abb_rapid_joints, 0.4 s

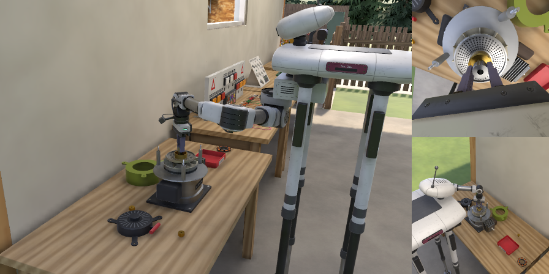R joints -81 100 87 122 80 87 -83, 623 137 238, 0 0 -100, 67 -74 0, 31. Torso joints 669. Base. Camera -17 1576 850, 32 -89 -33, -94 -35 3
MoveAbsJ [-81.5,100.5,87.2,122.3,79.8,86.9,-82.8], vmax, fine, tool0;
g_MoveTo 31.0;
Set_torso [669.0];
Set_base [0.0,0.0,0.0];

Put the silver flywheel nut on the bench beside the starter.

MoveAbsJ [-81.7,104.4,88.7,122.3,77.2,83.6,-131.2], vmax, fine, tool0;
g_MoveTo 18.0;
